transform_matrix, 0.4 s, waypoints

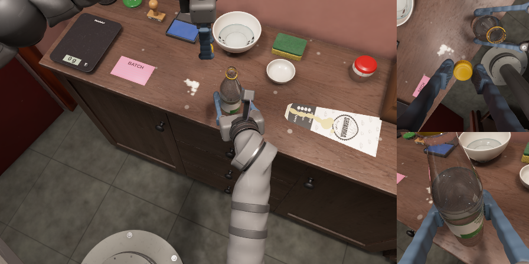R 673 -45 93, 58 66 -47, 75 -66 0, 51. L 668 23 256, 0 0 -100, -79 -62 0, 30. Camera 303 -296 830, 29 31 -90, 62 -78 -7
right matrix: 0.313 0.751 0.581 0.673 0.351 -0.660 0.664 -0.045 0.883 -0.004 -0.470 0.093; gripper: 0.051
left matrix: 0.615 -0.788 0.000 0.668 -0.788 -0.615 0.002 0.023 -0.002 -0.001 -1.000 0.256; gripper: 0.030

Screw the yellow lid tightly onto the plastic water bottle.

right matrix: 0.310 0.753 0.581 0.666 0.351 -0.658 0.666 -0.012 0.884 -0.003 -0.468 0.085; gripper: 0.047
left matrix: 0.793 -0.609 0.001 0.662 -0.609 -0.793 0.001 -0.025 0.000 -0.002 -1.000 0.253; gripper: 0.024
